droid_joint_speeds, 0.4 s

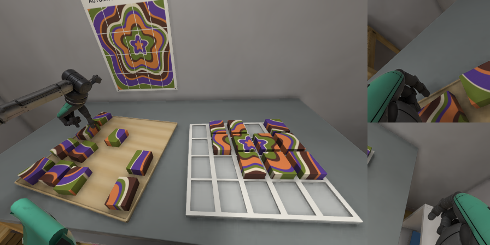R joints 152 91 -107 117 88 -87 27, 450 -380 226, 0 1 -100, 100 0 0, 40, tips 15 9 124, 15 84 125, 6 44 74, -9 40 66, -21 39 60. L joints 138 89 -124 90 54 -101 100, 417 642 60, -1 0 -100, 24 -97 0, 41, tips 15 -9 124, 15 -85 126, 6 -44 74, -10 -40 66, -22 -39 59. Torso joints 184. Base. Head 24 26. Camera 173 37 383, 72 36 -59, 40 -91 -8

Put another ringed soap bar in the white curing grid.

[0.00, 0.00, 0.00, 0.00, 0.00, 0.00, 0.00, 0.59, 0.000, 0.000, 0.000, 0.000, 0.000, 0.000, 0.000, 0.000, 0.000, 0.000, 0.000, 0.000, 0.000, 0.000, 0.000, -0.09, 0.01, -0.03, 0.01, 0.01, 0.10, 0.08, 0.54, 0.000, 0.000, 0.000, 0.000, 0.000, 0.000, 0.000, 0.000, 0.000, 0.000, 0.000, 0.000, 0.000, 0.000, 0.000, 0.000, 0.000, 0.000, 0.000, 0.00, 0.00]
